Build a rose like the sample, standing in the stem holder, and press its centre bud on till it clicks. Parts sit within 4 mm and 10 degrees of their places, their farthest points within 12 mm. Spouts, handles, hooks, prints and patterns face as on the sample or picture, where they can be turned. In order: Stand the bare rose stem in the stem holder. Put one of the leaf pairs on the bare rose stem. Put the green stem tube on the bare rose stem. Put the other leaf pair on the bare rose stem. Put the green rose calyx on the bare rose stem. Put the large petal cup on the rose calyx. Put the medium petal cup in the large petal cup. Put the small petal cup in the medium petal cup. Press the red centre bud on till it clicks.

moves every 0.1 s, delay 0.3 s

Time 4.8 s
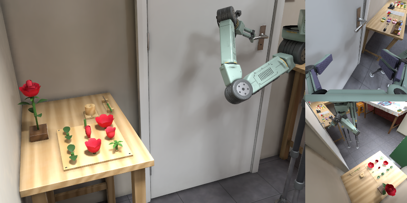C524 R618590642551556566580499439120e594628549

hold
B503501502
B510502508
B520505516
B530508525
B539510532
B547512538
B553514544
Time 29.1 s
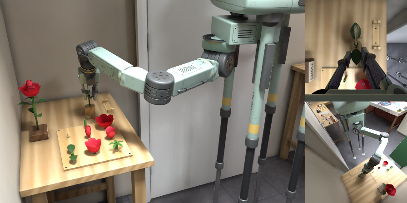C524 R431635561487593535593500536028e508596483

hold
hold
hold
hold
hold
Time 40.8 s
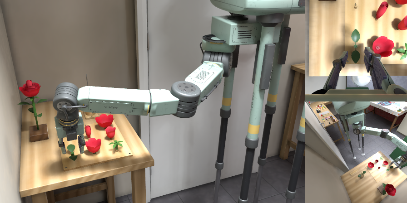C524 R432648471487593536594499535046e527602469

hold
R500503500
R500507500
R500512500
R500513500
R500512500
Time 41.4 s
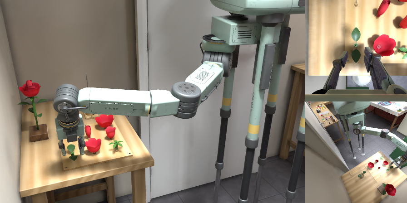C524 R432649471487593535593500536046e528602469

R500509500
hold
hold
R500500500500500500479
hold
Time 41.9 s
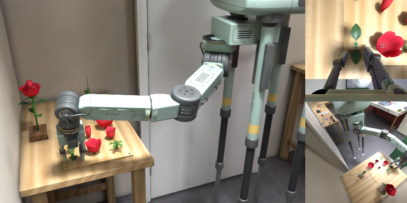C524 R432654471487593535593500536046e528605469

hold
hold
hold
hold
hold
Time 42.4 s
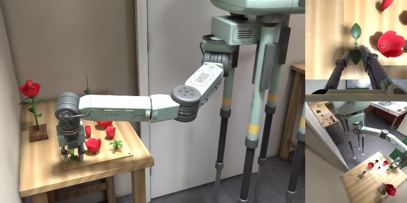C524 R432655471487593535593500536029e528605469

hold
R500494500
R500487501
R501475505499497500500
R502466511500494500500
R504467521500489500500
R505473529500484500500
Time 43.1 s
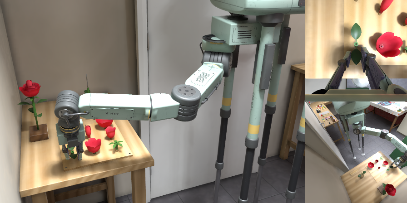C524 R432649472486593535593500537028e529602469

R506478534500482500500e519497492
R506480534501482500500
R506480534501482500500
R506480535501482500500
R505480535501482500500
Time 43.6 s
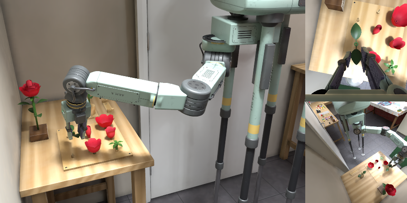C524 R434636485478593530581501558028e537598465

R504480536500482500500
R504480534500482500500
R505480536501482500500
R504480536501482500500
R503480536501482500500
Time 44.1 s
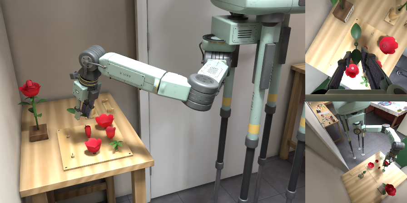C524 R437625504469593521558501581028e539590464

R503480537500481499500
R503480536500481499500
R503480536501482500500
R502480536501482500500
R502481536500482500500
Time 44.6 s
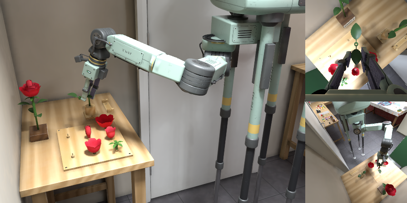C524 R439615523464593510527501596028e533576469

R501483536500482500500
R501488536500482500500e474483524
R501492536500482500500e469494525
R500496536500482500500e469495527
R500498533501483500500e474491528
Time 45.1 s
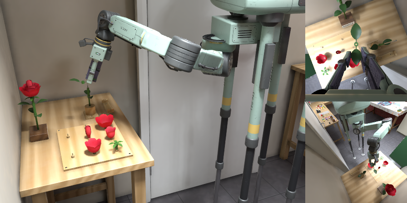C524 R440605542462593498495500600028e522563479

R500500527500487500500
R500501518500491500500
R500501508
R500501502
hold
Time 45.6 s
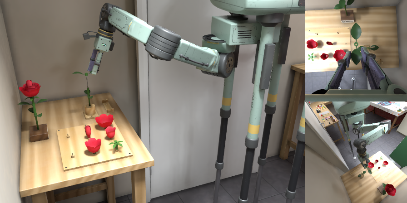C524 R440603559465593487467501594028e509559492

hold
hold
R498500506e494503504
R496500513e487508509
R494501522e480511516
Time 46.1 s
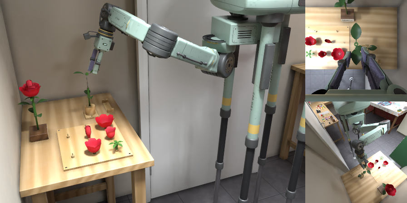C524 R440604560465593487465500594028e509559492

R493502525e481507520
R494502523e485503518
R495503515
R498506508
R499508503
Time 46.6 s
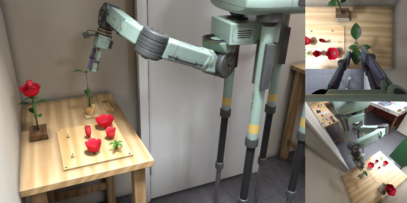C524 R437604570465593487465500594028e501563500

R500509500
R500512500
R500521500
R500529500
R500530500
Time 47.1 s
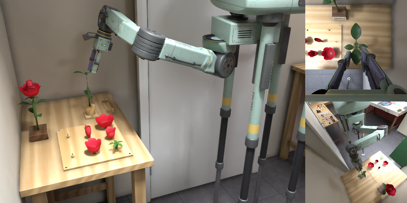C524 R436609572465593487465500594028e499564501

R500526499
R500518500
R500511500
hold
R500502500
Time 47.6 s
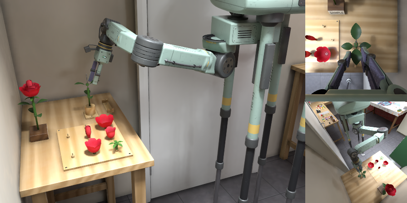C524 R436622572465593487465500594028e498570500

hold
hold
R500500500500500500516
hold
hold
hold
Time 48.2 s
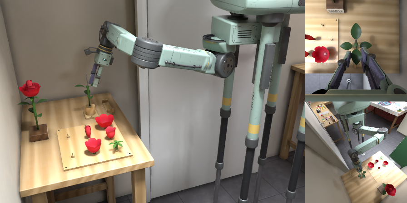C524 R436623572465593487465500594029e498571500

hold
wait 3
R503494501
R507488501
R515480493
R520479482
